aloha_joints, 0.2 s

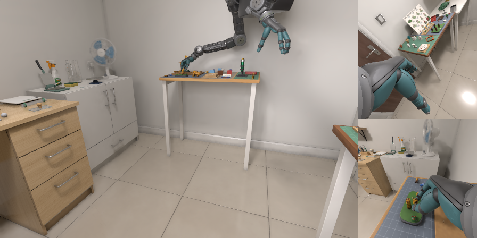R joints -32 14 35 99 57 -37 9, 336 -524 878, 39 39 -83, 70 -71 -1, 2, tips 15 34 124, 16 59 126, 7 44 68, -10 42 60. L joints -45 104 7 140 -124 91 -7, 272 410 1039, 7 -4 -100, 27 -96 6, 96, tips 15 12 123, 21 -106 124, 4 -106 125, -13 -107 122. Torso joints 526. Base. Camera 970 1143 1063, -30 -89 -34, -94 34 -3
[-0.783, 1.815, 0.114, 2.446, -2.164, 1.586, -0.114, 1.00, 0.015, 0.012, 0.123, 0.021, -0.106, 0.124, 0.004, -0.106, 0.125, -0.013, -0.107, 0.122, -0.560, 0.240, 0.619, 1.732, 0.991, -0.651, 0.163, 0.02, 0.015, 0.034, 0.124, 0.016, 0.059, 0.126, 0.007, 0.044, 0.068, -0.010, 0.042, 0.060, 0.526, 0.000, 0.000, 0.000]

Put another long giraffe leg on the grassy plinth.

[-0.781, 1.814, 0.113, 2.446, -2.165, 1.586, -0.115, 1.00, 0.015, 0.012, 0.123, 0.021, -0.106, 0.124, 0.004, -0.106, 0.125, -0.013, -0.107, 0.122, -0.561, 0.219, 0.617, 1.749, 0.927, -0.636, 0.232, 0.00, 0.016, 0.041, 0.123, 0.017, 0.052, 0.124, 0.007, 0.044, 0.067, -0.010, 0.042, 0.060, 0.526, 0.000, 0.000, 0.000]
